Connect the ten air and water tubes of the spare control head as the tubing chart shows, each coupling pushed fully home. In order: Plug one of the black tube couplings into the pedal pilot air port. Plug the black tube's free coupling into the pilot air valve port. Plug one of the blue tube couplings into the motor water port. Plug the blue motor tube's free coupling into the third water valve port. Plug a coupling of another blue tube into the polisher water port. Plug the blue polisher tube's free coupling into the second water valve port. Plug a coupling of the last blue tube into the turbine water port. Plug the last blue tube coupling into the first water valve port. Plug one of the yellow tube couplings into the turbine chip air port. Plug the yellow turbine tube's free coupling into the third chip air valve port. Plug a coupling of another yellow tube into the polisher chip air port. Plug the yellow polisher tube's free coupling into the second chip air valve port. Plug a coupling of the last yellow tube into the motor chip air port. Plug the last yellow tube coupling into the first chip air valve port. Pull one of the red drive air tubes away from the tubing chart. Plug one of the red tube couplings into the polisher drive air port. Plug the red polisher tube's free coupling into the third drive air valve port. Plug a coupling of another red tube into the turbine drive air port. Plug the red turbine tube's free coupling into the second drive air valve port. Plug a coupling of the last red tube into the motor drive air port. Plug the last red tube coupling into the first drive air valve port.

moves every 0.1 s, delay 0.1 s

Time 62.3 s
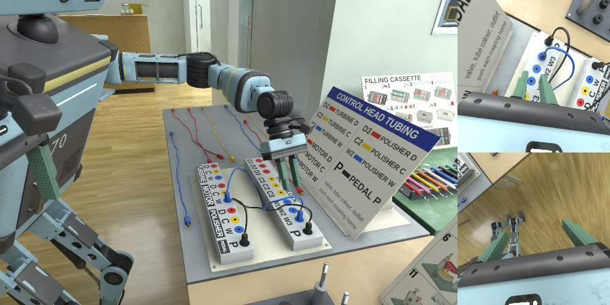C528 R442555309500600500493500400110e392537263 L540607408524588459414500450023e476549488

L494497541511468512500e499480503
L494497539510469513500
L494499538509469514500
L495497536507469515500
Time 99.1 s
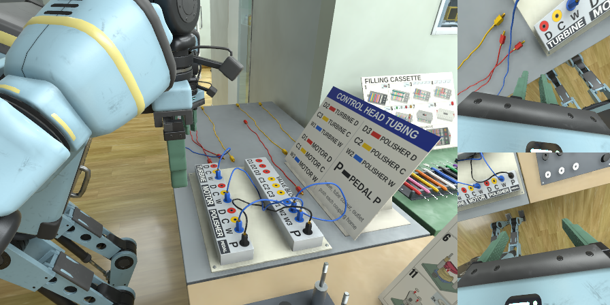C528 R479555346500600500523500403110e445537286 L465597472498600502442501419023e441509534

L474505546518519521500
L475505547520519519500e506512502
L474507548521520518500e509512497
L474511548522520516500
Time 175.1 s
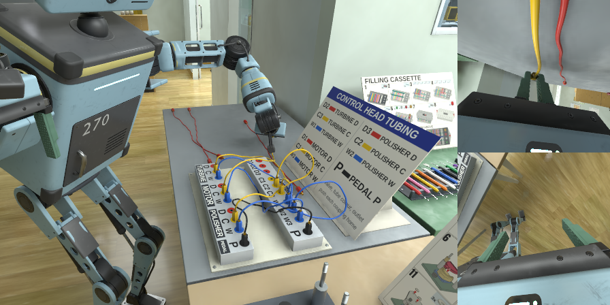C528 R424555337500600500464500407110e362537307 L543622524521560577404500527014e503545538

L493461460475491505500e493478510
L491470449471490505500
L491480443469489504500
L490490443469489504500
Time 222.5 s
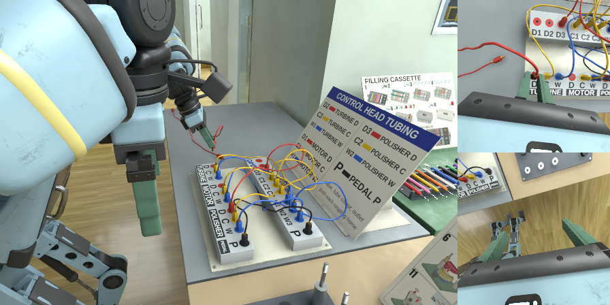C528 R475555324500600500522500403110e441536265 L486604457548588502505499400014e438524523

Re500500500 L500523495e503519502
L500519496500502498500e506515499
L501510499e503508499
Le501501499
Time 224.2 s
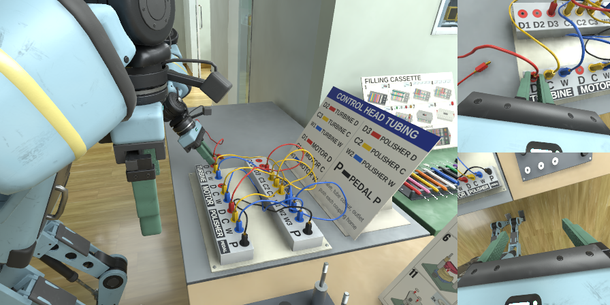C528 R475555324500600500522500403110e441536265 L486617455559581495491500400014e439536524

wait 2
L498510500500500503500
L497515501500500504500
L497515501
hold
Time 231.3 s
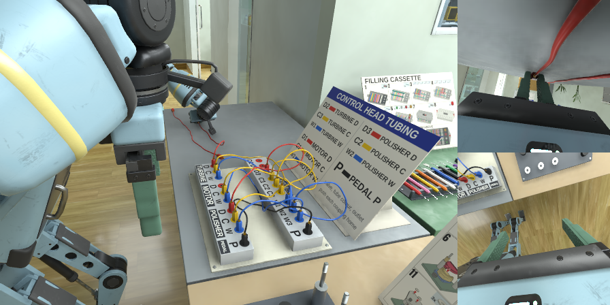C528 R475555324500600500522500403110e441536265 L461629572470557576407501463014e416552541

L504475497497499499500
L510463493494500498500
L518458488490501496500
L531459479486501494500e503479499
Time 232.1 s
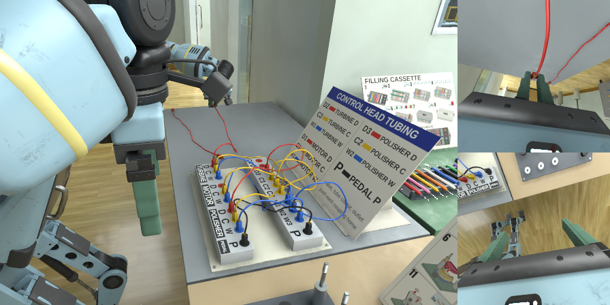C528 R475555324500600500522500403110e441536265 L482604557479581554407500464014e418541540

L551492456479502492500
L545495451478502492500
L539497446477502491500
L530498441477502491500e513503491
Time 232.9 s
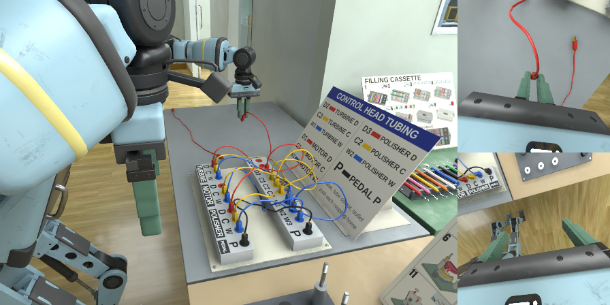C528 R475555324500600500522500403110e441536265 L512600510502600493404500470014e436542529

L514501432478502493500e508514494
L514499433479502493500
L515499433480501494500
L518496435481501495500
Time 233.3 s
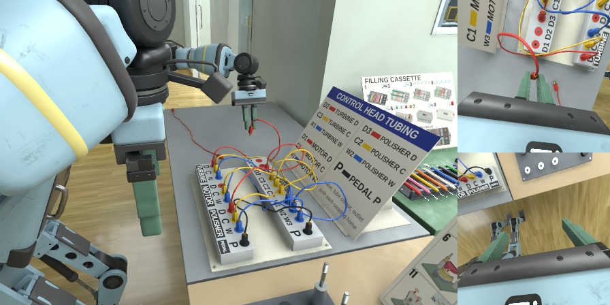C528 R475555324500600500522500403110e441536265 L518600481511592462404500473014e439548526

L519498440484501496500e518514480
L516513455489501497500e514515482
L511529472494501498500e510518485
L505535487497500499500
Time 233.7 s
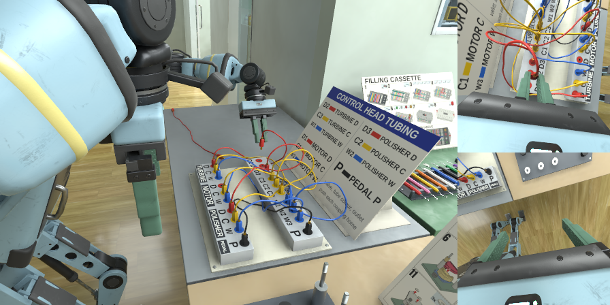C528 R475555324500600500522500403110e441536265 L526603458514582445403499475014e446555518

L502527495
L500515499
hold
hold
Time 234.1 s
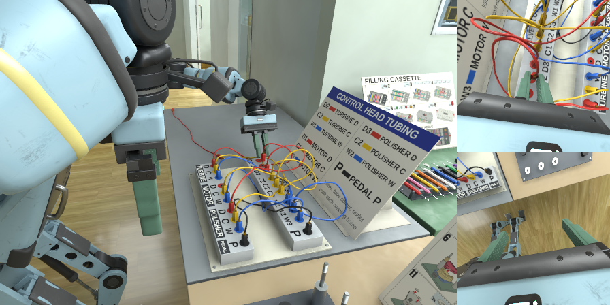C528 R475555324500600500522500403110e441536265 L527612456515581443403500475014e447561515

hold
L500502501
L500504502
L500506501
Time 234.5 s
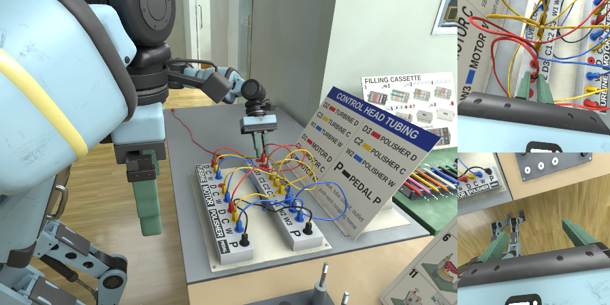C528 R475555324500600500522500403110e441536265 L526613456515581443403500475014e447561515

L500507500
L500509500
L499511500
L498509500500500501500
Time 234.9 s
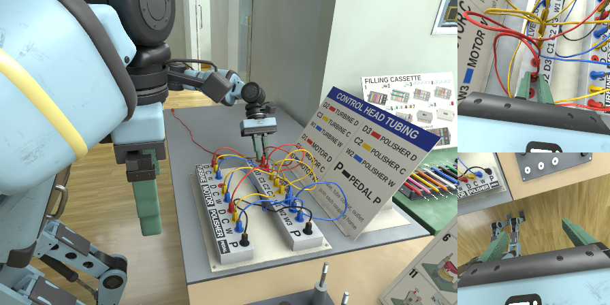C528 R475555324500600500522500403110e441536265 L527615457515581443403500475014e447562515

hold
hold
L498514500502501502500
L497520500502501503500
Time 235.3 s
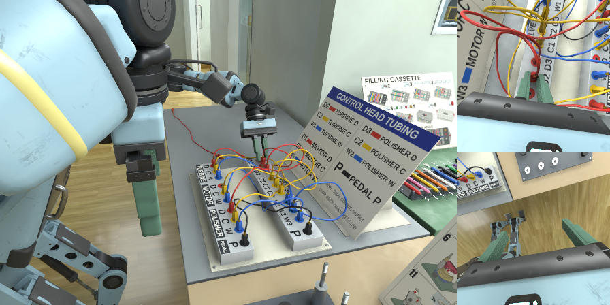C528 R475555324500600500522500403110e441536265 L527616457515581443403500474014e446563515

L497520500502500503500
L497514500
L498506500501500501500
L499499499500500500500
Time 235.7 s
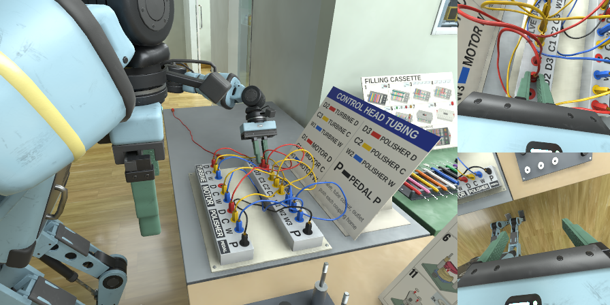C528 R475555324500600500522500403110e441536265 L527617457515581443403500475014e447564514

L500498499
L500497499
hold
hold
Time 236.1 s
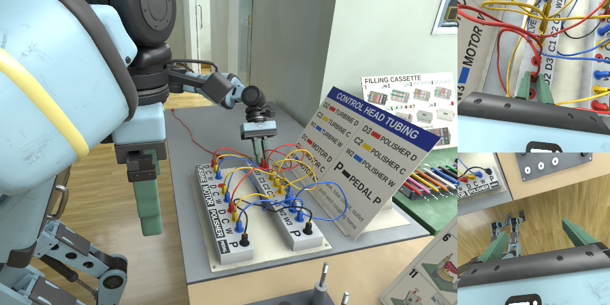C528 R475555324500600500522500403110e441536265 L527617457515581443403500474014e447564514

L500500500500500500500
hold
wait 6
L500500500500500500510
L500500500500500500509
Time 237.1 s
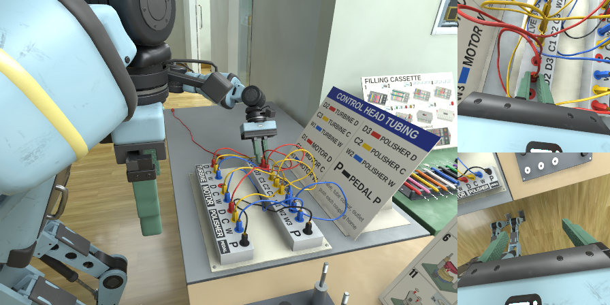C528 R475555324500600500522500403110e441536265 L527617457514581443403500475014e447564514

hold
hold
hold
L499494504
L497483510499500500500
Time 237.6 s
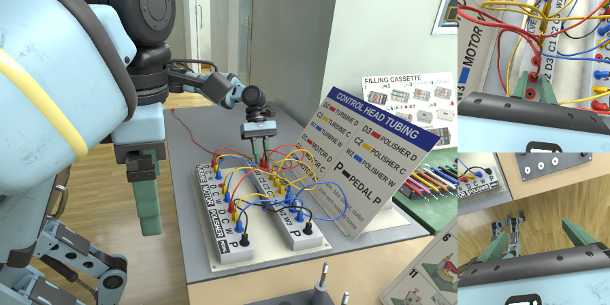C528 R475555324500600500522500403110e441536265 L527617457514581443403499475023e447564514

L495476514501495500500
L494476515506487502500
L493478514509478504500
L493478512511472505500e492469514
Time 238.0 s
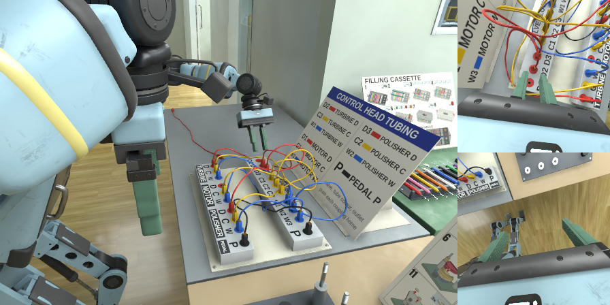C528 R475555324500600500522500403110e441536265 L525608463520584450408500462023e443559519

L491481510511470507500e496468508
L489482509511469509500
L487486510510468510500
L486490511508468511500
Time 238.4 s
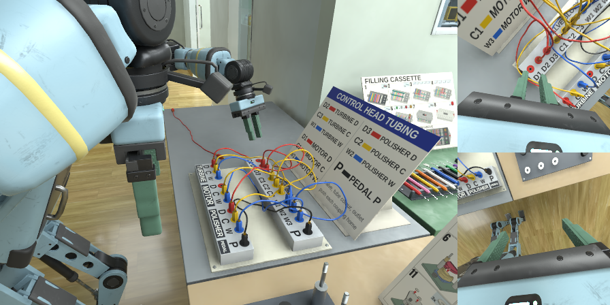C528 R475555324500600500522500403110e441536265 L520600467527593475433500426023e441547523

L485494512507468512500
L484496512506468513500e505486493
L484498512504468514500e505488493
L485499512502468514500e506493493
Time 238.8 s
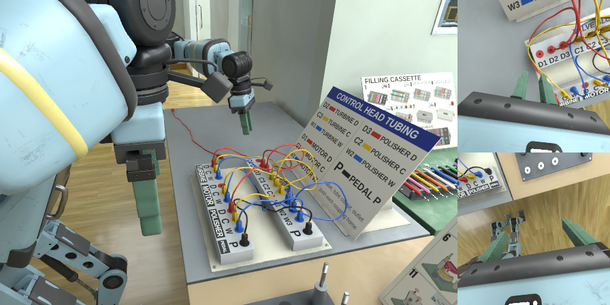C528 R475555324500600500522500403110e441536265 L514597472517598495474500403023e443540521

L485501512501469514500e503497496
L485500512500469514500e501498498
L485500511498469514500
L485501511496468513500
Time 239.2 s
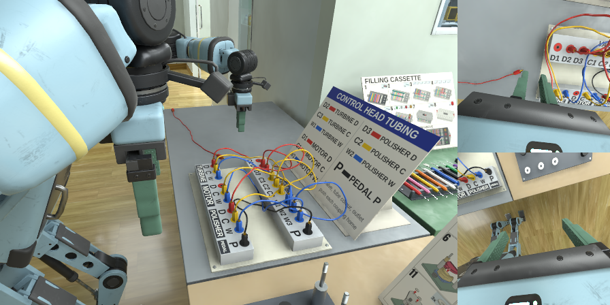C528 R475555324500600500522500403110e441536265 L507597477497600499521500402023e444538519

L485501511495468512500
L485502511493469512500e491504510
L485503511492469511500
L485502512491469510500
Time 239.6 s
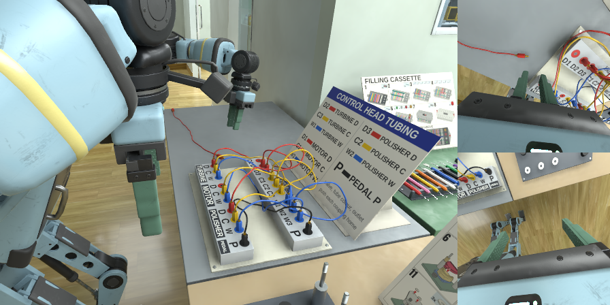C528 R475555324500600500522500403110e441536265 L501598482482597485563500422023e442540522

L485503511489469509500
L485504511488469507500
L485505511488469506500e467507524
L485505511488469504500
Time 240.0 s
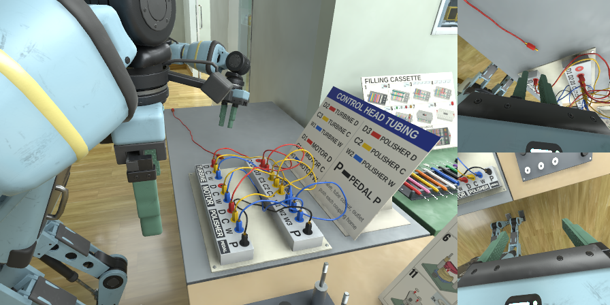C528 R475555324500600500522500403110e441536265 L495599487483591461591500459023e433544531

L485506511487469503500
L485508511486469501500
L485509511486469499500
L485511510487469498500
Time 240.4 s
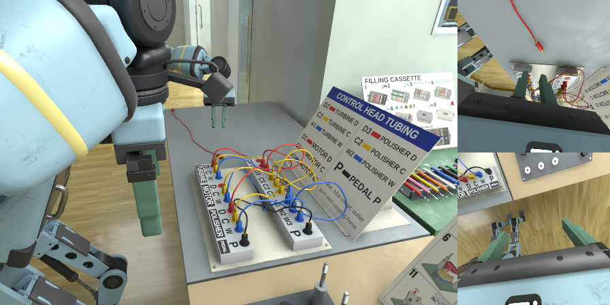C528 R475555324500600500522500403110e441536265 L489602492503580441600500505023e415548541

L486513509487469497500
L488516508487469495500
L490519507488471494500
L493520504490473493500
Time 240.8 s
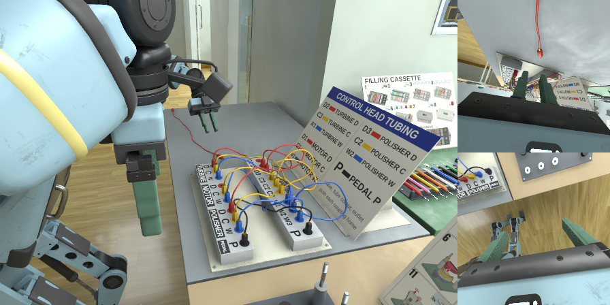C528 R475555324500600500522500403110e441536265 L483608496536567435587500549023e393552547

L495521502493479494500
L496520502496487496500
L497516501498493498500
hold
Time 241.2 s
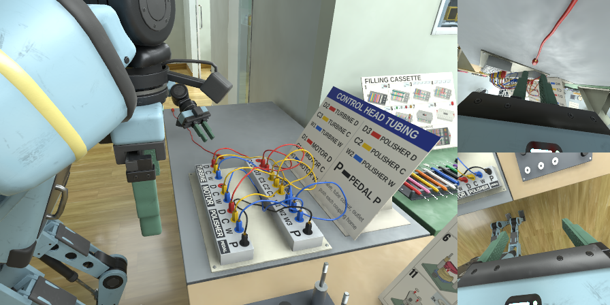C528 R475555324500600500522500403110e441536265 L481617497557558442571500570023e382554548

L500502500
hold
hold
L506502495
L514507487e518503500
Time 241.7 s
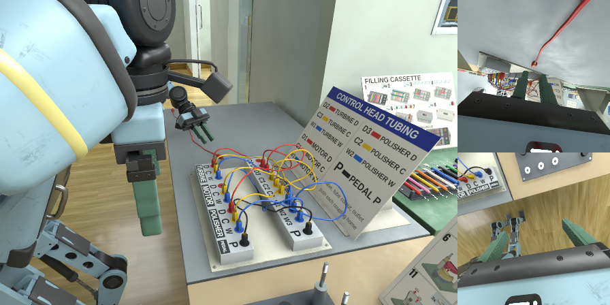C528 R475555324500600500522500403110e441536265 L481618497558558443570500571023e381554548

L520513481e529506498
L524517478e534510496
L519518481e529511495
L510516489e517510496
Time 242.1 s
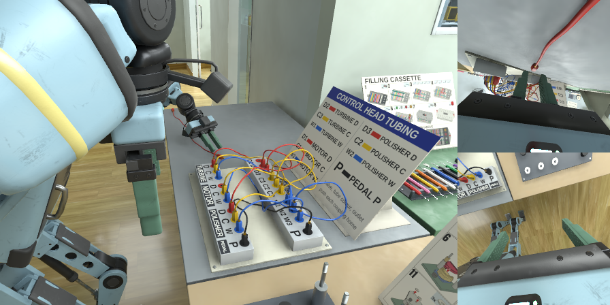C528 R475555324500600500522500403110e441536265 L489624488558558442571500571023e392557547

L503511497e506506498
L500508499e503504499
L501504500e502503499
Le500500500
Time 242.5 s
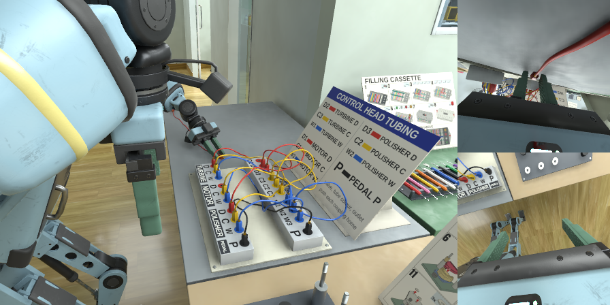C528 R475555324500600500522500403110e441536265 L491628487558558442570500571023e397560546

hold
hold
L500502500499500500477
hold
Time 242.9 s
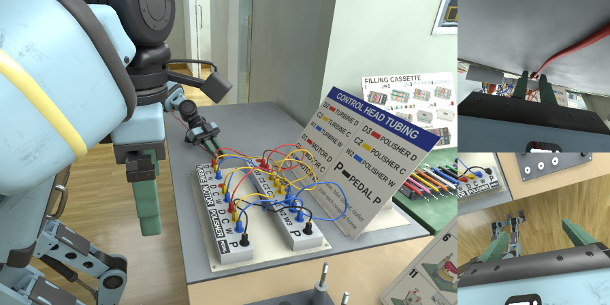C528 R475555324500600500522500403110e441536265 L491628487558557442570500571023e397560546

hold
hold
hold
L499495498501501501500
L499484497501502502500
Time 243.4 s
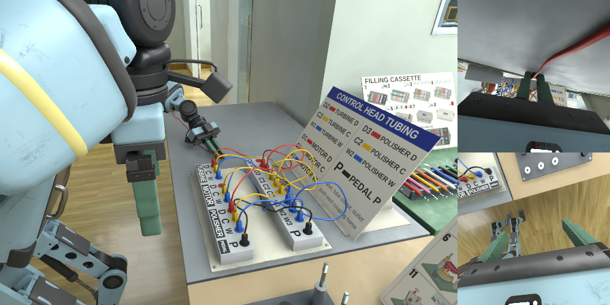C528 R475555324500600500522500403110e441536265 L491628487559557442570500571014e397561546

L501471497503507503500
L501464497507515506500
L501460496512522508500e520476498
L501458496515526510500e529474495
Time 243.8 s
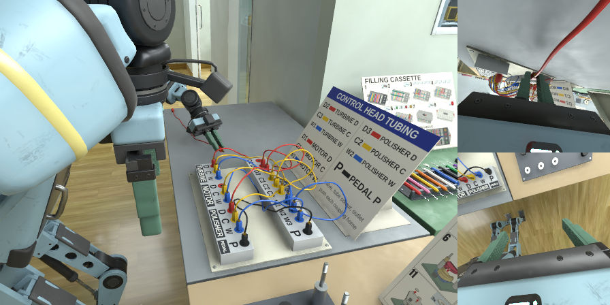C528 R475555324500600500522500403110e441536265 L491618485549563439578500563014e398555546

L501457493517528509500e536474491
L501459489517529508500e539473487
L501463483518529505500
L502467478519530503500
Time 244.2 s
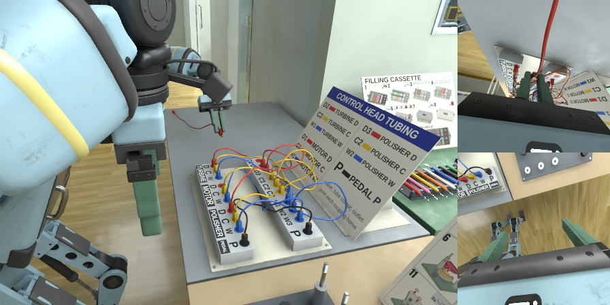C528 R475555324500600500522500403110e441536265 L491600482517581443596500528014e412544543

L502474474519529502500
L502477471519529500500
L502483468519529497500
L502487466518529495500e533475467
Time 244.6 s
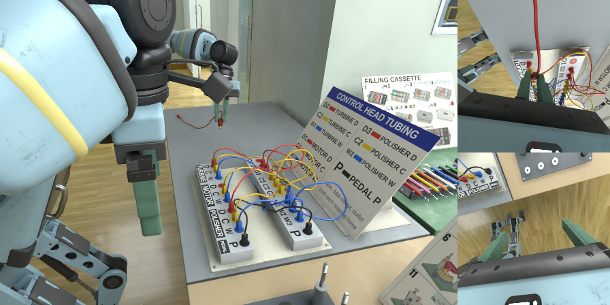C528 R475555324500600500522500403110e441536265 L492589472495594466599500485014e430533532

L502491465517529493500
L502493465516528491500
L502495464515529489500
L502496464514529488500
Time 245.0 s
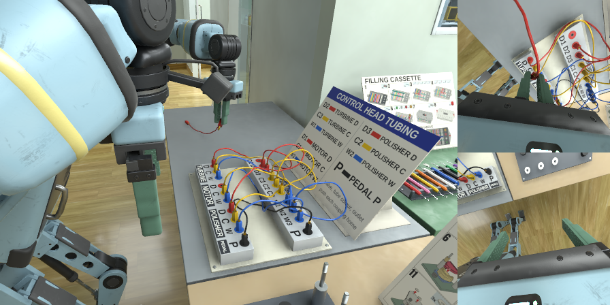C528 R475555324500600500522500403110e441536265 L492584457496600494584500445014e443524517

L502499463513528486500e516483468
L502503463511528485500
L502510464509529484500
L502518467507529483500
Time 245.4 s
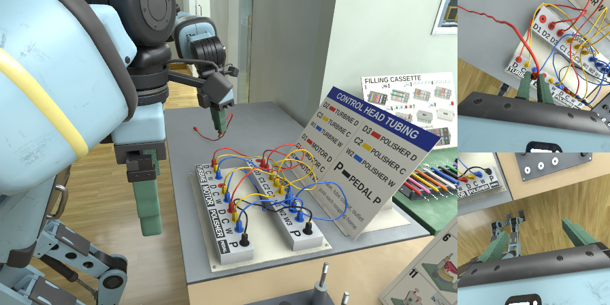C528 R475555324500600500522500403110e441536265 L493584441518598511553500415014e450517504

L502528473506528482500
L501536479504528482500e509515492
L500540486502526483500e507521500
L500539493500522485500e505525508
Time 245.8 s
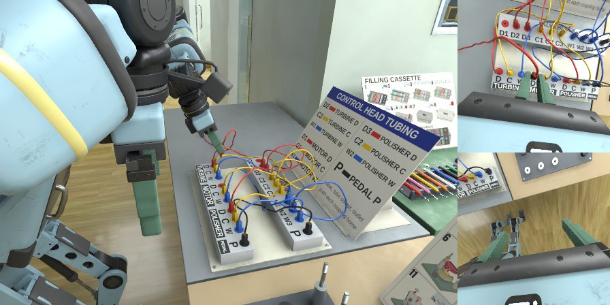C528 R475555324500600500522500403110e441536265 L494595429547588506514500401014e455521497

L499536497499515490500e503526507
L499531498499507496500e504522503
L500520499
hold
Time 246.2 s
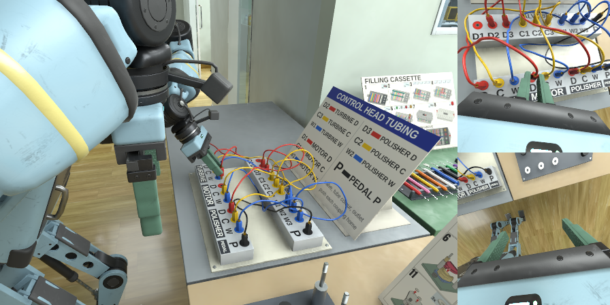C528 R475555324500600500522500403110e441536265 L493610427559580494490499400014e457531499

hold
hold
hold
L500500500
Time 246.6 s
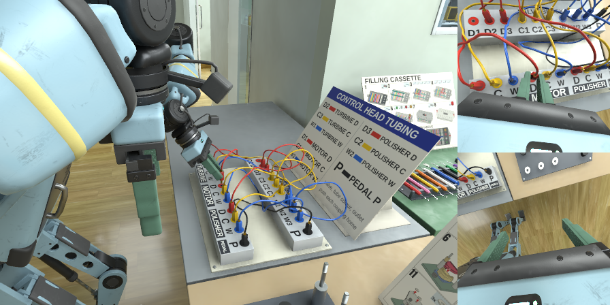C528 R475555324500600500522500403110e441536265 L494612427559580494490499400014e457532498

L500502500
L500505500501500500500
L500507501
L499507500
L499508500500500501500
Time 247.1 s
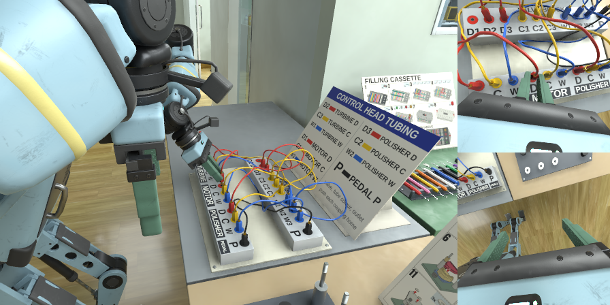C528 R475555324500600500522500403110e441536265 L494614427559580494490500400014e457534498

L499508500
L499507500
hold
hold
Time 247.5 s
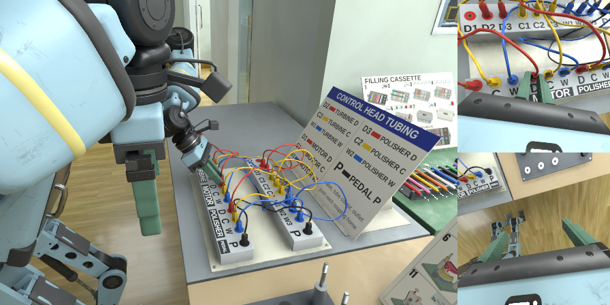C528 R475555324500600500522500403110e441536265 L493617427559580494491500400014e458536498

L498509501500500503500
L497515501500500504500
L497515501
L497511501
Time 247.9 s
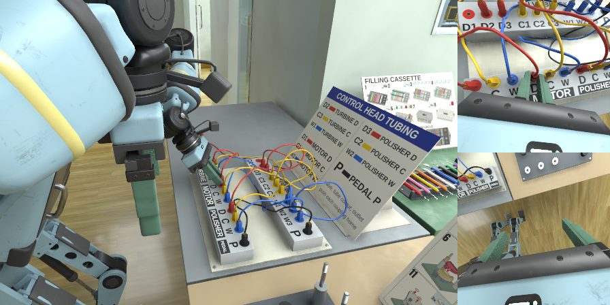C528 R475555324500600500522500403110e441536265 L493618427559581494491500400014e458537498

L498504500500500501500e501498498
L500499500500500500500
L500498500500500500500
hold
